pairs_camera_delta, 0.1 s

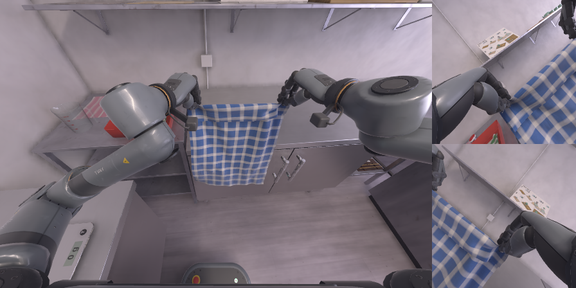R 197 -132 421, -17 14 98, -23 -97 10, 0, tips 13 38 124, 24 49 124, 6 51 124, -13 48 121. L -61 -127 432, 17 14 98, -23 97 -10, 0, tips 16 -37 124, 24 -49 125, 6 -50 125, -13 -47 121. Base. Head 0 46. Camera 557, 0 -70 -72

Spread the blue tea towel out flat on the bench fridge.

R: position x=+0 y=+1 z=-3 rotation rx=+0.2 ry=+0.0 rz=+0.0 thumb thumb_x=+10 thumb_y=+37 thumb_z=-19 index index_x=-2 index_y=-19 index_z=-10 middle middle_x=+0 middle_y=-10 middle_z=-6 ring ring_x=+0 ring_y=+1 ring_z=+0 | L: position x=+0 y=+1 z=-3 rotation rx=+0.2 ry=+0.0 rz=+0.0 grip=+1 thumb thumb_x=+6 thumb_y=-36 thumb_z=-18 index index_x=-2 index_y=+22 index_z=-11 middle middle_x=+0 middle_y=+11 middle_z=-6 ring ring_x=+0 ring_y=+0 ring_z=+0 | head pan=+0.2 tilt=+0.0
